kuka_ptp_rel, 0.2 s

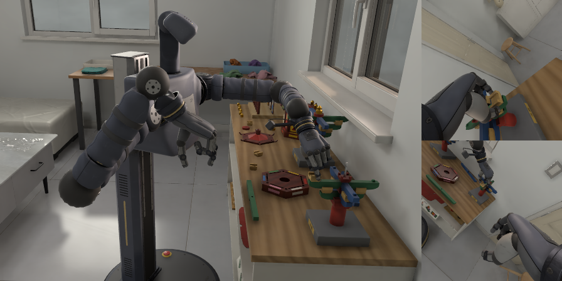R joints 8 71 44 121 103 -108 -4, 341 -401 332, 1 0 -100, 82 57 0, 29, tips 15 16 125, 15 77 126, 7 43 74, -10 40 66, -22 39 59. L joints 88 21 -86 94 64 -49 12, 590 -71 206, 33 -4 -94, -41 90 -18, 17, tips 14 -23 124, 15 -67 125, 7 -44 66, -10 -42 59, -22 -41 54. Torso joints 616. Base. Camera 674 -1157 694, -35 87 -35, 92 38 3

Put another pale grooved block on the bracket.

L: PTP_REL {A1 -0.03, A2 -0.03, A3 0.07, A4 -0.16, A5 0.34, A6 0.00, A7 -0.15}
L: GRIP(2.7)
L: SET_thumb({thumb_x 1.4, thumb_y 1.0, thumb_z -0.2})
